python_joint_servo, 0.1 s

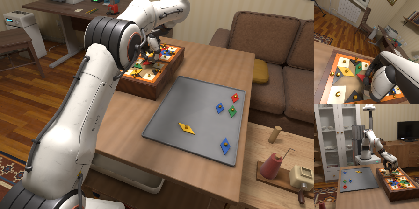R joints 16 46 53 13 80 -96, 801 -77 107, -1 -1 -100, 67 74 -1, 0, tips 24 52 155, 26 79 157, 9 62 99, -14 58 89, -31 56 80. Torso joints 342. Base. Camera -87 -218 578, 77 8 -63, 13 -99 3
arm.servo_j([0.275, 0.806, 0.918, 0.219, 1.391, -1.680])
arm.gripper.move(0.000)
arm.move_thumb(0.024, 0.052, 0.155)
arm.move_index(0.026, 0.079, 0.157)
arm.move_middle(0.009, 0.062, 0.099)
arm.move_ring(-0.014, 0.058, 0.089)
arm.move_little(-0.031, 0.056, 0.080)
torso.move(0.342)
base.move(0.000, 0.000, 0.000)

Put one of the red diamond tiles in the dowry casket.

arm.servo_j([0.276, 0.805, 0.922, 0.223, 1.387, -1.682])
arm.move_thumb(0.024, 0.053, 0.154)
arm.move_index(0.026, 0.077, 0.156)
arm.move_ring(-0.015, 0.058, 0.089)
arm.move_little(-0.030, 0.056, 0.080)
